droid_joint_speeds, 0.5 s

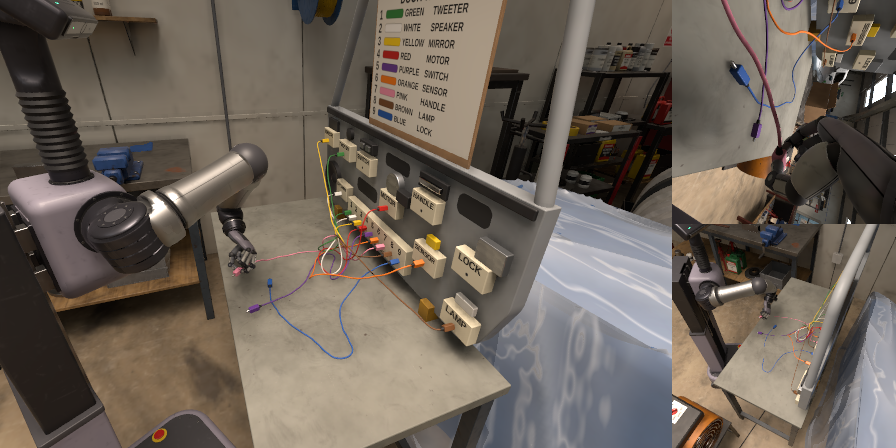R joints 107 -1 44 93 -58 -99 133, 334 -57 84, -66 -21 -72, 29 -96 1, 4, tips 15 27 91, 15 49 92, 5 38 53, -8 36 48. Torso joints 807. Base. Camera -106 -751 673, 69 55 -48, 63 -77 3

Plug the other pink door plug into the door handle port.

[-0.01, -0.01, 0.00, -0.02, 0.01, -0.01, 0.00, 1.00, 0.000, 0.000, 0.000, 0.000, 0.000, 0.000, 0.000, 0.000, 0.000, 0.000, 0.000, 0.000, 0.000, -0.086, -0.158, 0.004]
